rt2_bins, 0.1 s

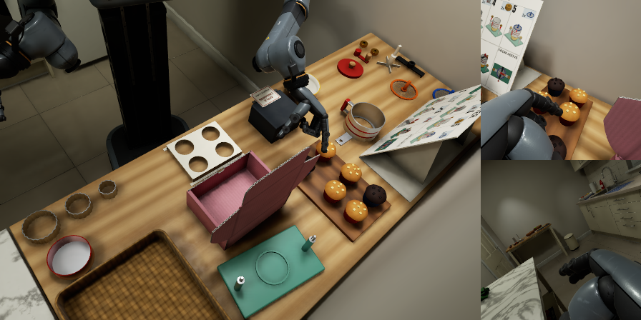R 375 -437 235, 84 -36 -40, -39 -92 0, 96, tips 17 -13 122, 29 106 123, 6 107 125, -13 40 67. L 606 248 136, 53 -47 -70, -52 -84 17, 71, tips 17 13 122, 29 -105 124, 6 -43 75, -13 -40 67. Base. Camera 987 -207 819, -46 33 -82, 42 90 13

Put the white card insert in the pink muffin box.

0 128 128 128 128 128 128 0 128 128 128 128 128 128 128 128 128 128 128 128 127 149 134 135 133 142 67 128 128 128 128 128 128 128 128 128 128 128 128 128 128 128
